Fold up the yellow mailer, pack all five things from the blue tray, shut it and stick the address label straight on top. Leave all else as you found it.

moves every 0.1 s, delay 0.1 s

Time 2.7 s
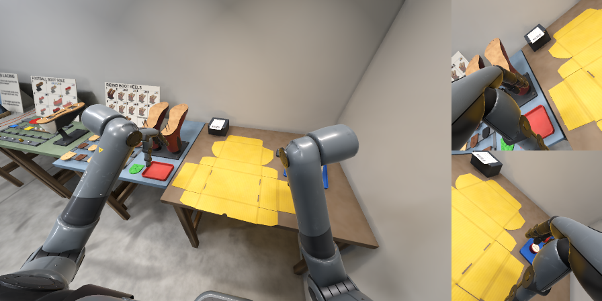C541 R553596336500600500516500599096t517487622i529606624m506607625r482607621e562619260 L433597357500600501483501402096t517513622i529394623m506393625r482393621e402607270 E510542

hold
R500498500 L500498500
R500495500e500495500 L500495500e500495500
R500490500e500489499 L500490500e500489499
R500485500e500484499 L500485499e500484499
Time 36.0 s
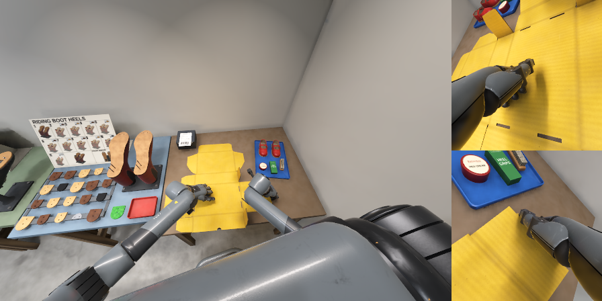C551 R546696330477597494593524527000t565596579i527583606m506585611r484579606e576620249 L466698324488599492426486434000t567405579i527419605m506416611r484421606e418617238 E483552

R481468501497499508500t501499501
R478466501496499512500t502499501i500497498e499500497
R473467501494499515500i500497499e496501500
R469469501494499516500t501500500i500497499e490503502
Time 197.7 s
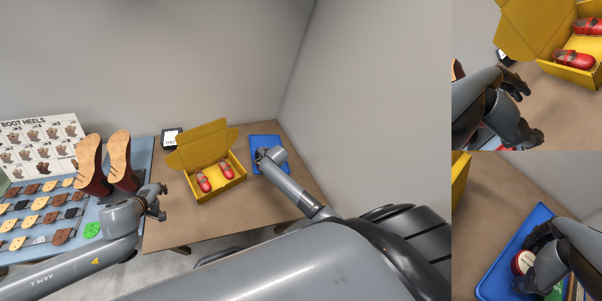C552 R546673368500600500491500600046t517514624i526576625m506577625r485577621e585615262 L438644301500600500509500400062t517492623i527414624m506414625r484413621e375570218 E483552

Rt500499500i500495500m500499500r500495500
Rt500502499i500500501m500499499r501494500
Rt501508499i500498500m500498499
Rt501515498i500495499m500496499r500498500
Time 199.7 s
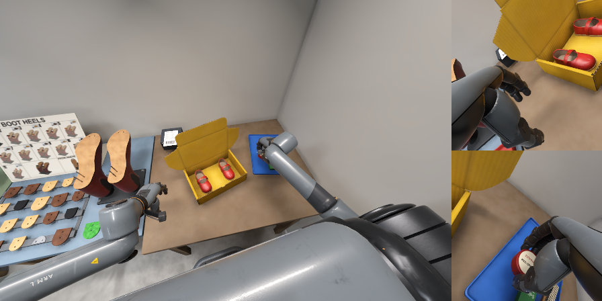C552 R546653367500600500472500596041t516516624i526572625m506574625r486566621e595609264 L438644301500600500509500400062t517492623i527414624m506414625r484413621e375570218 E483552

R495494492500469500500t502515498i499493498m500494499
R491494491500469500500t502516497i499492498m500493498
R488494490499468501500t501517497i499491498
R486495489499468501500
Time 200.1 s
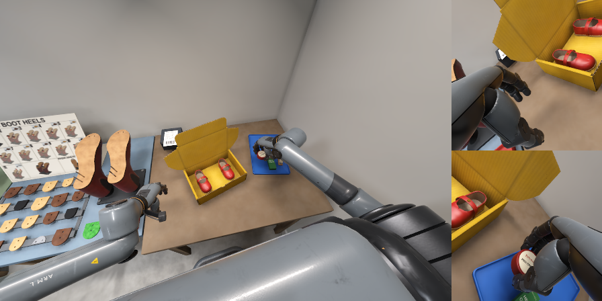C552 R542651363501600500432500573040t517517624i526572625m506574625r486566621e605599269 L438644301500600500509500400062t517492623i527414624m506414625r484413621e375570218 E483552

R484496489500469501500
R482496488500469500500
R480496487499469500500
R477497486499469501500
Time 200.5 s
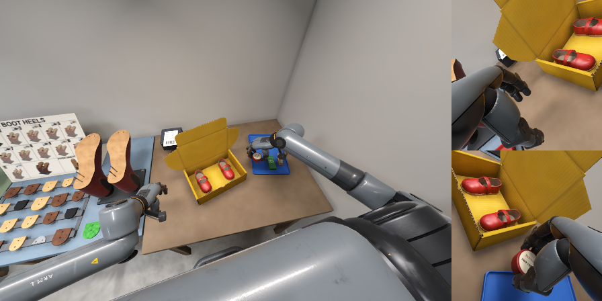C552 R535649358501600500406501534040t516517624i526572625m506575625r486566621e606592278 L438643301500600500509500400062t517492623i527414624m506414625r484413621e375570218 E483552

R476497485500468501500
R475498484500469500500
R473498484499469500500
R472499484499469500500
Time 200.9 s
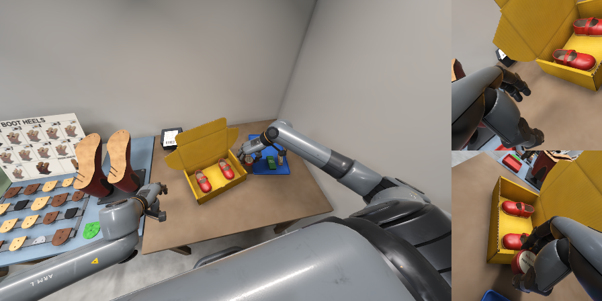C552 R525649352500600501400500493040t516517624i526572625m506575625r486566621e603592285 L438643301500600500509500400062t517492623i527414624m506414625r484413621e375570218 E483552

R469499483499471500500
R459499479499480500500
R449499475500491501500
R444500473500497501500t502514498i499492498
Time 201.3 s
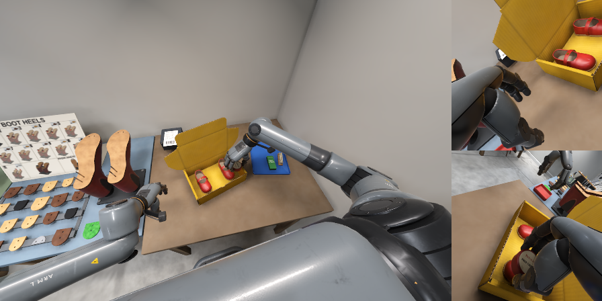C552 R507648342500600500409500458040t516517624i526572625m506575625r486566621e592595295 L438644301500600500509500400062t517492623i527414624m506414625r484413621e375570218 E483552

R447504475t502512499i499493499m500494499
R467523485t502514498
R487542494t502516497i499492498m500493498
R498544498t502517497i499491498
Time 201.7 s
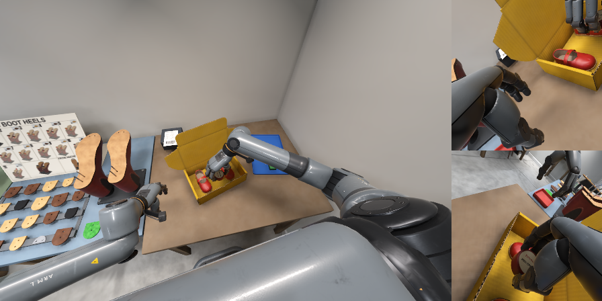C552 R491658335500600500410500457040t517517624i526572625m506575625r486566621e583602296 L438644301500600500509500400062t517492623i527414624m506414625r484413621e375570218 E483552

R502536500t502516497
R502527500
R500520499
R500513500
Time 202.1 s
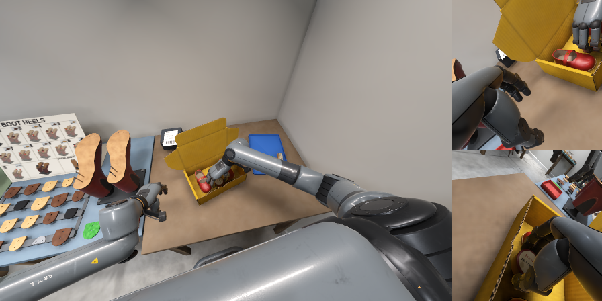C552 R491670335500600499410500457040t517517624i526572625m506574625r486566621e580604294 L438643301500600500509500400062t517492623i527414624m506414625r484413621e375570218 E483552

R501508500t501511499i500494499m500495499
R500505500
Rt501513498i499493499
Rt501516498i499492499m500494499
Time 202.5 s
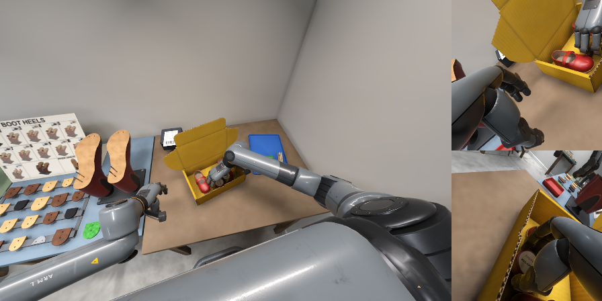C552 R491673335499600500409499458041t517516624i526572625m506574625r486566621e579605294 L438644301500600500509500400062t517492623i527414624m506414625r484413621e375570218 E483552

Rt501514498i500493499m500495499
Rt500509499i500496499m500496499
Rt500503500i500498500m500499500
R500499500t500499500i500501500m500501500r500501500
R500497500t500499500i500501500m500501500r500502500
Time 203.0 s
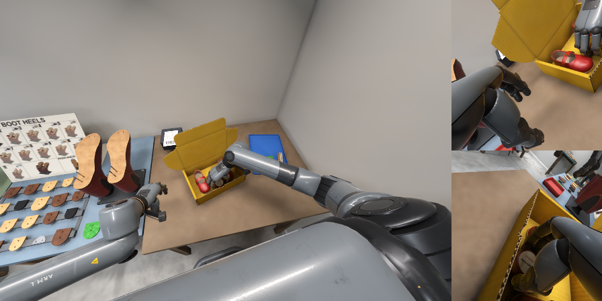C552 R491673335500600500409500458042t517515624i526573625m506575625r486567621e579605294 L438643301500600500509500400062t517492623i527414624m506414625r484413621e375570218 E483552

R500495500t500498500i500502500m500502500r500503500
R500488500t500498500i500502500m500502500r500503500
R501480500t500495500i501507500m500506500r499507500
R502469499t500495500i501509500m500507500r499512500
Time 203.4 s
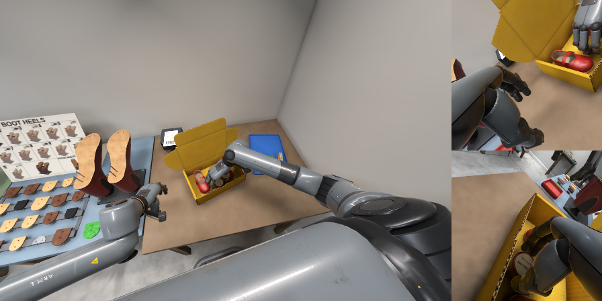C552 R491668335500600500409500458049t517512624i526576625m506578625r485571621e581604294 L438644301500600500509500400062t517492623i527414624m506414625r484413621e375570218 E483552

R504461498t500497500r499513500
R514456499
R526457504e522486498
R540475517t500501500
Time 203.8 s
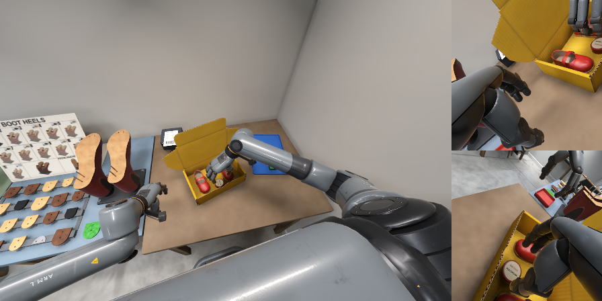C552 R497649335500600500409500458058t517509624i527583625m506583625r484584621e589599294 L438644301500600500509500400062t517492623i527414624m506414625r484413621e375570218 E483552

R551494531500500499500
R555504535501503500500
R556505533502507501500
R558506530503511500500
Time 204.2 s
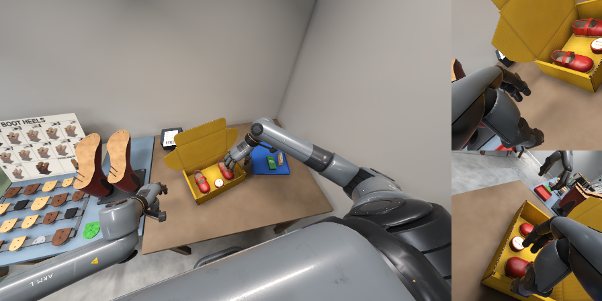C552 R520649349499600502407500462057t517510624i527583625m506584625r484584621e598593291 L438643301500600500509500400062t517492623i527414624m506414625r484413621e375570218 E483552

R559507526504513500500
R560508523505514501500
R562509521506515501500
R562510518505515500500
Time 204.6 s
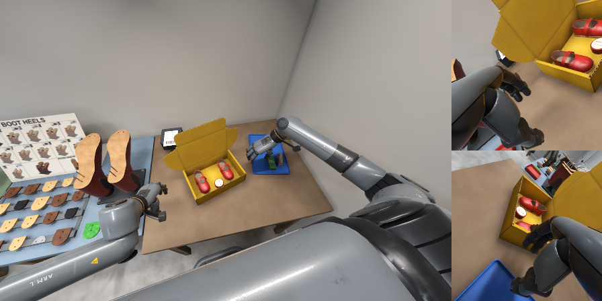C552 R547652360498600509402500483057t517510624i527583625m506584625r484584621e606589283 L438643301500600500509500400062t517492623i527414624m506414625r484413621e375570218 E483552

R559510515505513500500
R537506509503508500500
R512502502
hold
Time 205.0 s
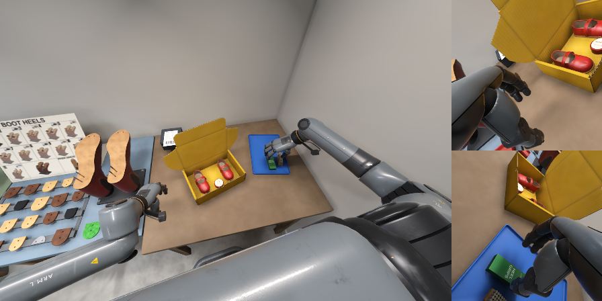C552 R563655364499599514400500496057t517510624i527583625m506584625r484584621e609587279 L438643301500600500509500400062t517492623i527414624m506414625r484413621e374570218 E483552

hold
R499500500
hold
R498507500t500501500m500499500r500497500
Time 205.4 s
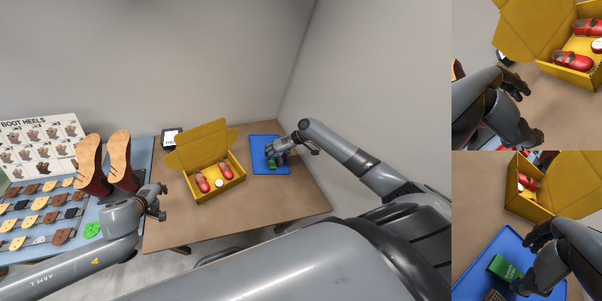C552 R563655364500599514400500495057t517510624i527583625m506584625r484584621e609587279 L438643301500600500509500400062t517492623i527414624m506414625r484413621e375570218 E483552

R495519501500501500500t500505500i500497500m500498499
R494527502500502500500t500502500i500498500r500498500
R497529502t500503500m500498500
R499526500t500499500
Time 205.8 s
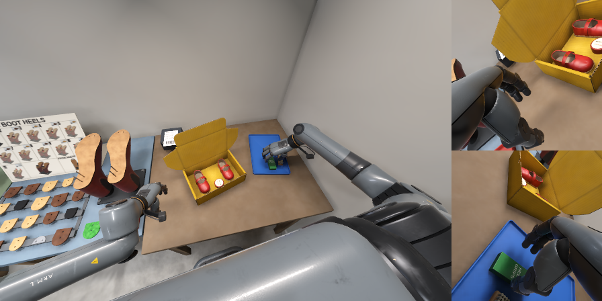C552 R561665365500599513400500497052t517513624i527581625m506581624r484581621e605592280 L438643301500600500509500400062t517492623i527414624m506414625r484413621e375570218 E483552

R500520499
R499514499t500499500
R498507500
R497503500
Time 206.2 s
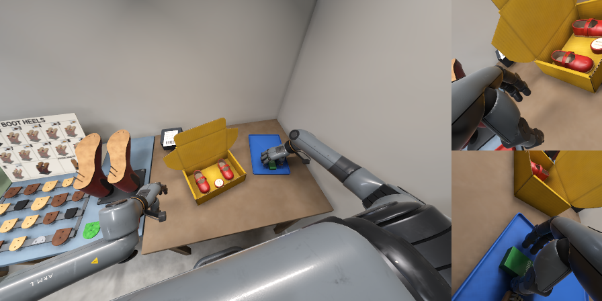C552 R561672365500599514400500497052t517512624i527581625m506581625r484581621e603595281 L438643301500600500509500400062t517492623i527414624m506414625r484413621e375570218 E483552

R498503500
R499503500
hold
hold
